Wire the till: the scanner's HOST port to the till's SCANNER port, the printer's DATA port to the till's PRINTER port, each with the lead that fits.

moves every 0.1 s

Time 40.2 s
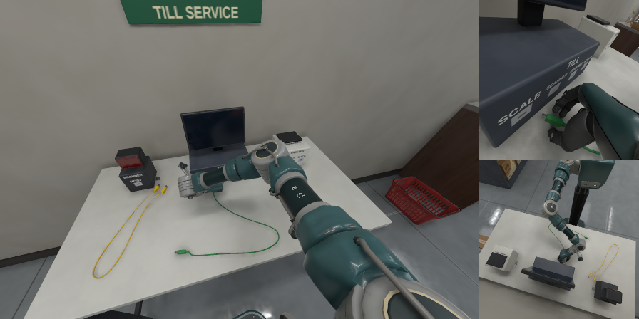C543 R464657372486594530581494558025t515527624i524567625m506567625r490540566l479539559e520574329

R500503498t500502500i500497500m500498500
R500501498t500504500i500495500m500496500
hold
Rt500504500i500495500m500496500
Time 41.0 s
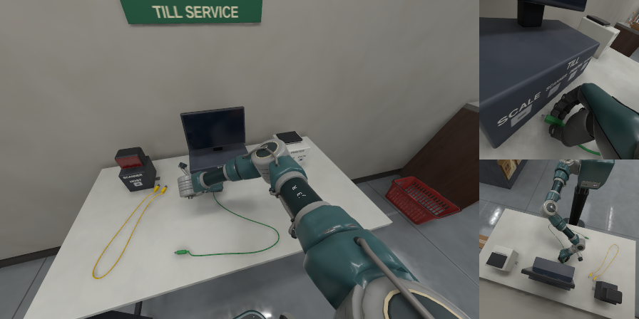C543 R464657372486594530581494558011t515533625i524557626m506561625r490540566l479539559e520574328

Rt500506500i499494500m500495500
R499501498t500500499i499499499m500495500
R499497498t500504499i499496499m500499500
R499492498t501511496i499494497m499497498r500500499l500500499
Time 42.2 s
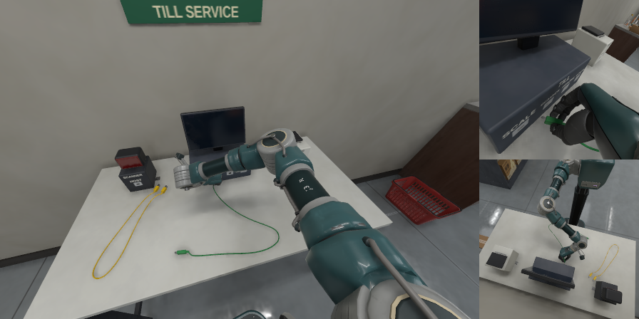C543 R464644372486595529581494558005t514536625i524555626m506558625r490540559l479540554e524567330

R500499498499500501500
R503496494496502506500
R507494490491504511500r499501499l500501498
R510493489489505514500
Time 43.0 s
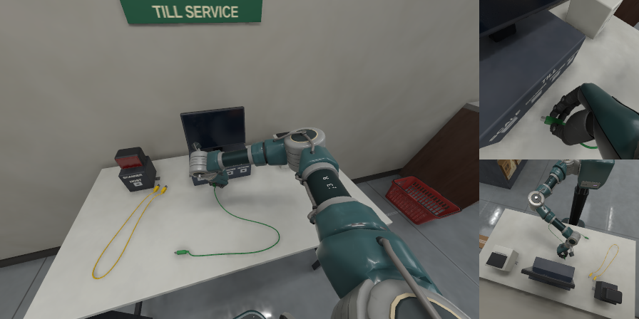C543 R468641366460591512583530546005t514536625i524555626m506558625r490542556l478541551e542566330

R506496492489505516500
R506497492489505516500
R507498492490505516500t503515495i498491497
R507498492491506516500i498492497
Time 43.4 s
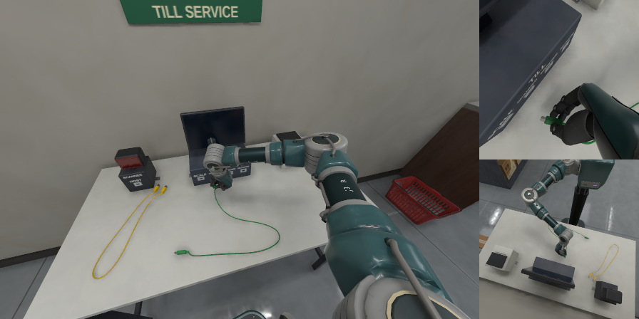C543 R470640363441581502577555534005t514536625i524555626m506558625r490543556l478541551e554568328

R507498492491506516500i498491497
R506499491491505517500t502514495i498492497
R506500491491505517500
R507500491491505517500
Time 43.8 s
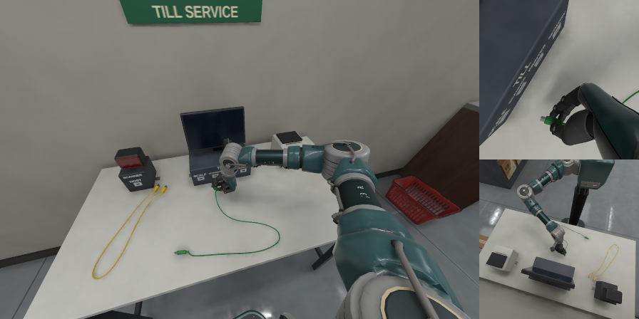C543 R471639359424565498563575520005t514536624i525555626m506558625r490543556l478541551e566571324

R507500492491506517500
R507502491492506517500t503516495i498491497
R506503491492505517500t503515495i498492497
R507506491492505517500i497491497
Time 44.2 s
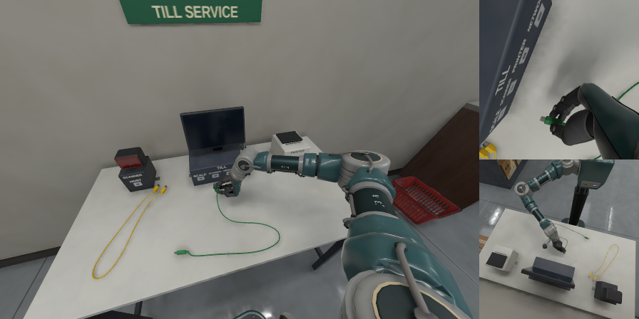C543 R473639357412548498547588507005t514536624i525554626m506558625r490543556l478541551e576575318

R506508493493505518500i497492497
R505512495493506518500i498491497
R503514499493506518500t503517494i498490496m500493497
R501515502494505517500t503519493i498489495m500492496
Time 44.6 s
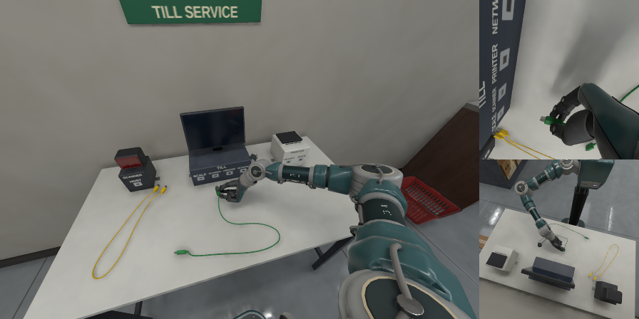C543 R475643355402521502521598492005t514536624i524554626m506558625r490543556l478541551e582581313

R500515503495505516500t503520493
R499510502497504511500t503517494i497491496m500493496l500501500e500514494
R499504500t503514495i497492497m500495497
hold
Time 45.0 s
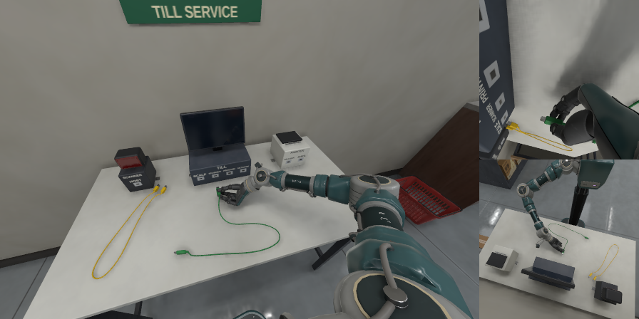C543 R475646357400506506505599487005t514536624i524554626m507557624r490543556l478542551e583587310

Rm499495498
R500500499
R498500503
R496501509500500499500
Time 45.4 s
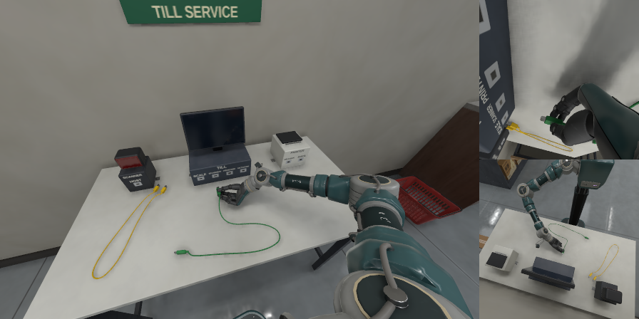C543 R475646358400506507505599487005t515536624i524555626m506558624r490543556l478542551e582587310

R494502517501499499500
R493503524502499498500
R492502525
R493501523501500498500
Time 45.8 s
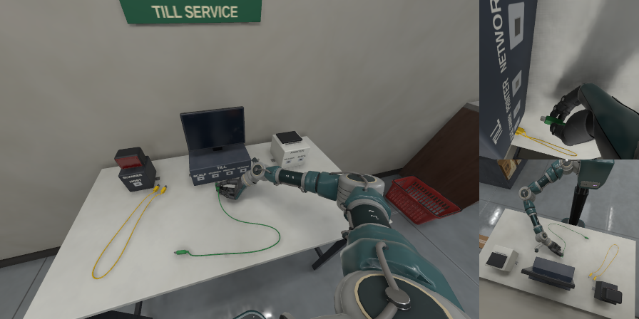C543 R473648366400507505507599489005t515536624i524555626m506558624r490543556l478542551e576589313

R494502518
R495501515501500499500
R496500511
R497499508501501500500
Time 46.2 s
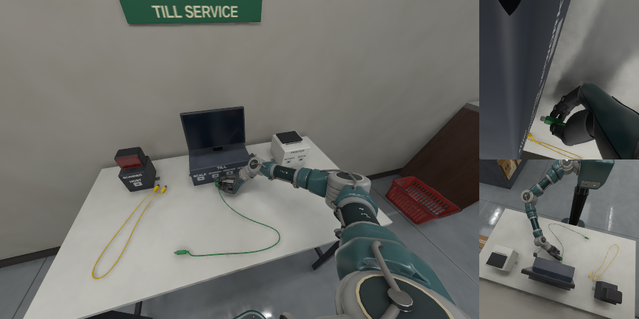C543 R471648373401509505508599489005t515536624i524555626m506558624r490543556l478542551e570590316

hold
R499499501
hold
hold
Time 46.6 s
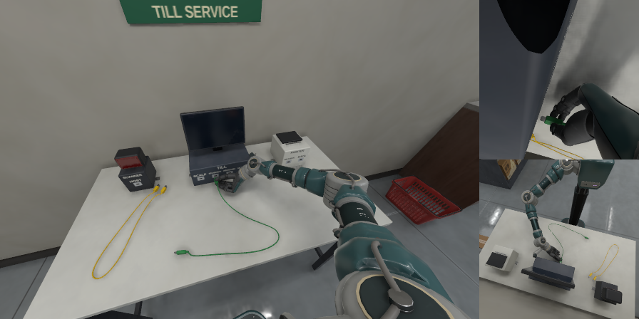C543 R470648375401509506508599490005t515536624i524555626m506558624r490543556l478542551e569591316

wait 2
R499500499
R499500501
R499500502
R498499502
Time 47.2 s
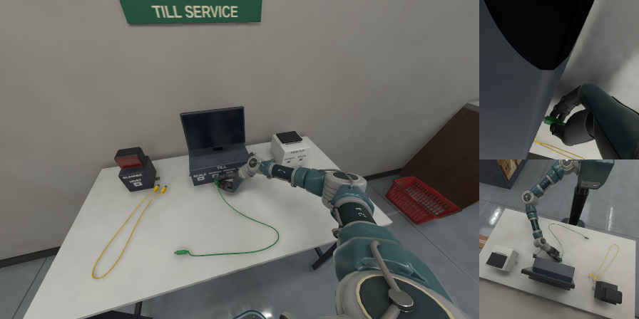C543 R470649376401508506508599490005t515536624i524555626m506558624r490543556l478542551e569591316

R498500502500500502500
R499500503499500504500
Rt502515496m500494498
Rt503517495i498490497m500493497
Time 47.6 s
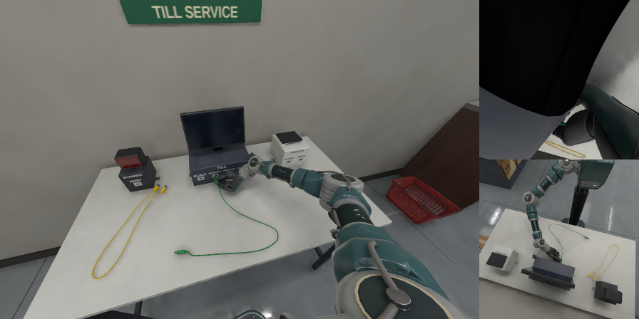C543 R470649377400505506504599489005t513536624i524555626m506558625r490543556l478542551e567593316

Rt504519494i498489496m500492497
Rt505519493m499491496
hold
hold
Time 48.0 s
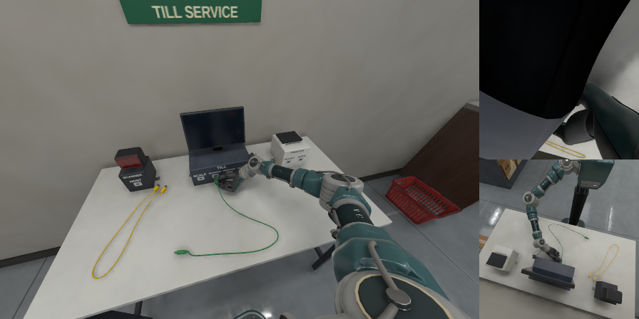C543 R470649377400505506504599488004t513536625i524554626m506558625r490543556l478542551e567593316

R498498501
hold
R497498500
hold
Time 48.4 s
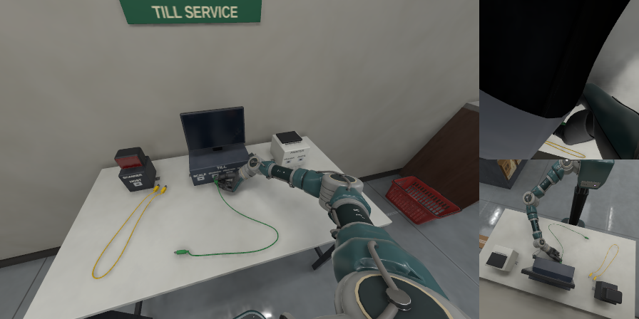C543 R470649377400505506504599488004t513536625i524554626m506558625r490543556l478542551e567593316

R498498501
R499499501
R500498502500500501500
hold
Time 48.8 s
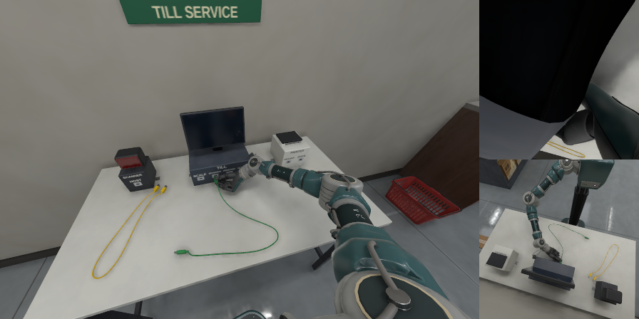C543 R470649377400505505504599488004t513536625i524554626m506558625r490543556l478542551e567593316

Rt506520493
R498498501
R498498501501501500500
R498498501501501499500
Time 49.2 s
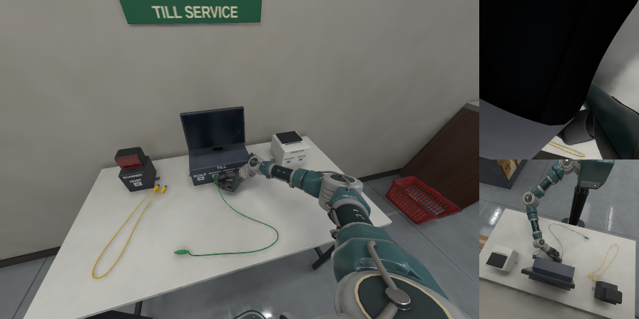C543 R470649377400505505504599488004t513536625i524554626m506558625r490543556l478542551e567593316

hold
hold
hold
R500497496501500498500
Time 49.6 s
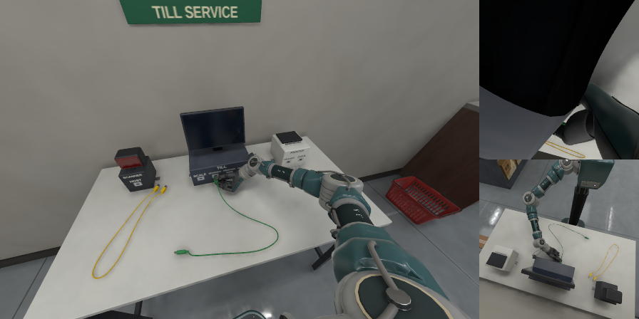C543 R470649377400505505505599489004t513536625i524554626m506558625r490543556l478542551e567593317

R501497491501500496500t507520493i497489495
R501498491501500497500
Rt505514496i497491497m500495498
Rt505514495
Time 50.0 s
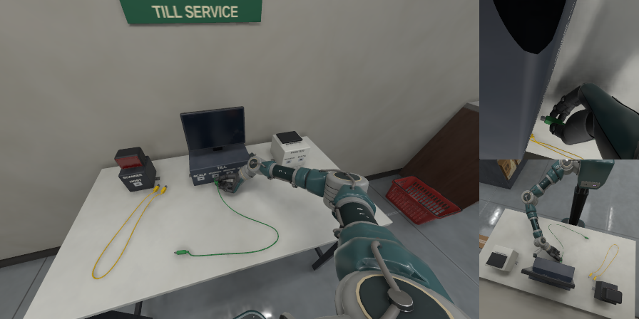C543 R470649374401509506508599490005t515536625i524555626m506557625r490543556l478542551e570591316

Rt504515495
Ri498490496
hold
R500498500
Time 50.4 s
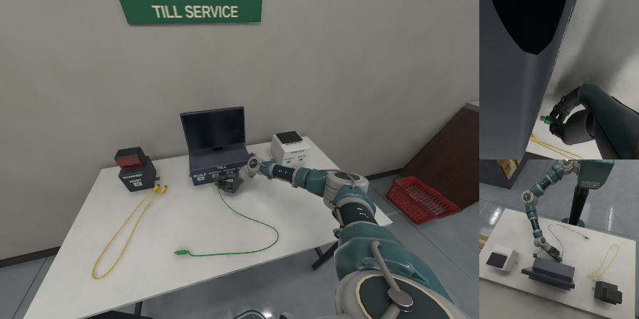C543 R470649374401509506508599490005t515536625i524555626m506557625r490543556l478542551e570591316

R501497501
R501497502
R500498501
R499499501
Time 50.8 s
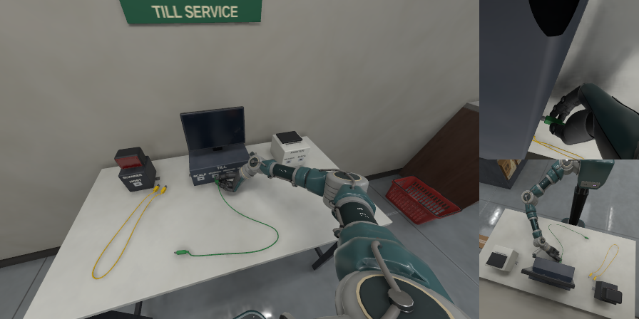C543 R471648375401509506508599490005t515536625i525555626m506557625r490543556l478542551e569591316

R499499502
R499500503500500502500
R498500503499500504500
hold
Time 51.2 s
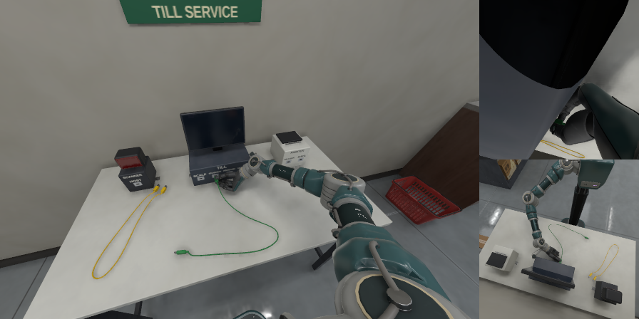C543 R470648377400505505505599488005t515536625i524555626m506557625r490543556l478542551e568592316

Rt504516494i497490496m499494497
Rt504518494i497489496
Rt504520493i497488495m500493497
hold
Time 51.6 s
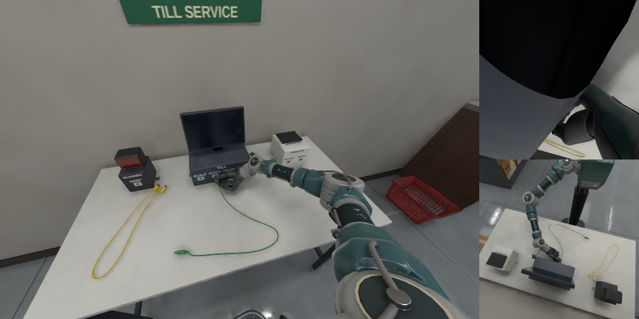C543 R470648377400505505504599488005t514536625i524555626m506557625r490543556l478542551e568592316

R499499500500501501500
R499498500
R499498500500500502500
R500498501
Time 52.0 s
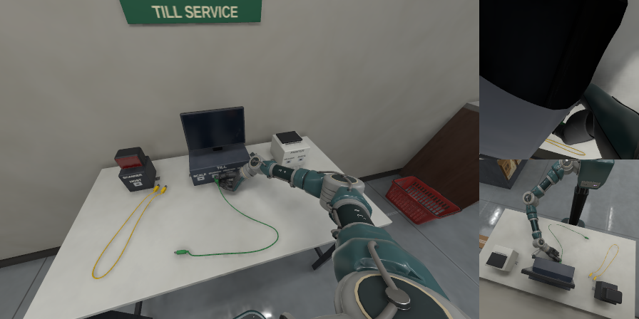C543 R470648377400503505503599488005t515536625i524555626m507557625r490543556l478542551e568593316

R500499501501500500500
R499499501501501498500
R498498501501501497500
hold
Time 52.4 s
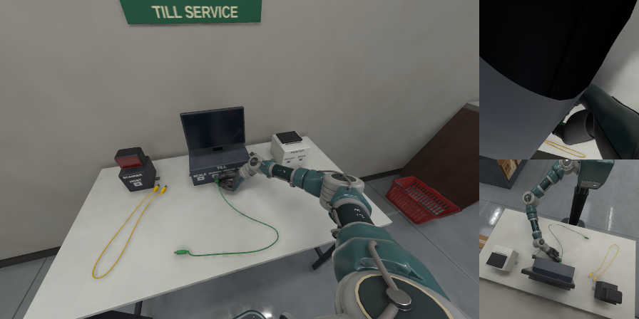C543 R470648377400506506505599489004t514536625i524555626m507557625r490543556l478542551e568592316

hold
hold
R499498501500500501500
hold
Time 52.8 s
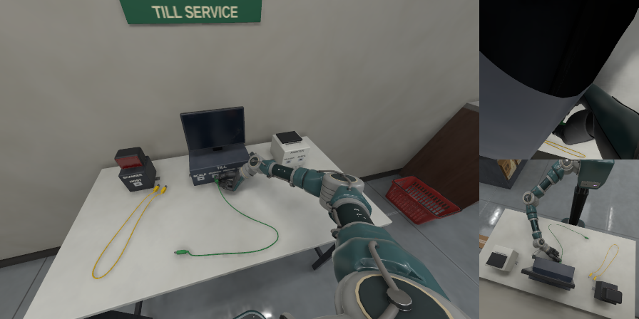C543 R470648377400505505505599488004t514536625i524555626m507557625r490543556l478542551e567592317

hold
hold
R498498501500501502500t507528488i496483493m499488494
R498497502t508536482i495480490m498484491
R498497502t508536481i494479490
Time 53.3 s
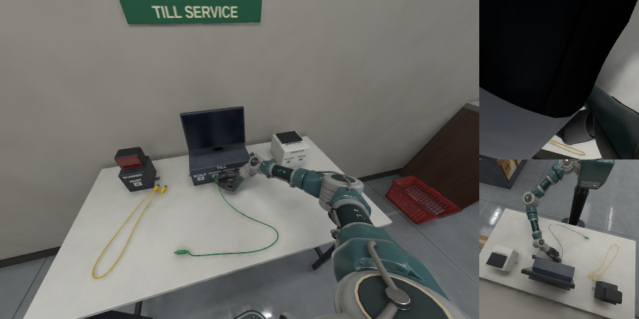C543 R470648377400504506503599488004t514537625i525554626m506557624r490543556l478542551e567593316

R498496503501500499500t508537481m499484491
R498497502502500498500m502485492
hold
R498497502501501500500
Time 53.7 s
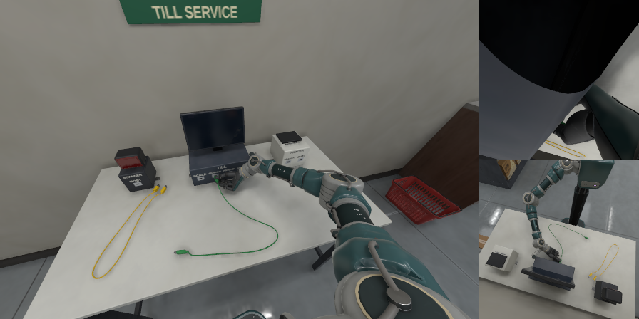C543 R470648377400505505505599489003t515537624i524554626m508556624r490543556l478542551e567592317

R498497503500501501500
hold
hold
hold
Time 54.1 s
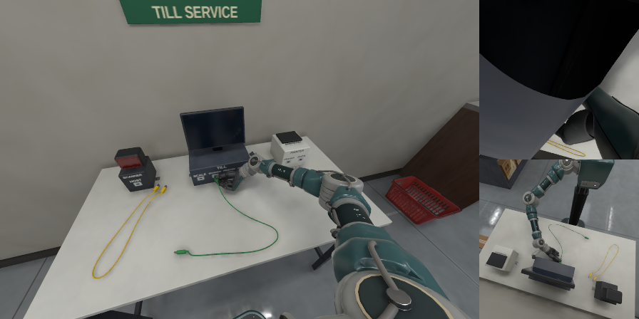C543 R470648378400505505504599488003t515537624i524555626m508556624r490543556l478542551e567593317

R497497503
R497496504
R496495506
R496495507
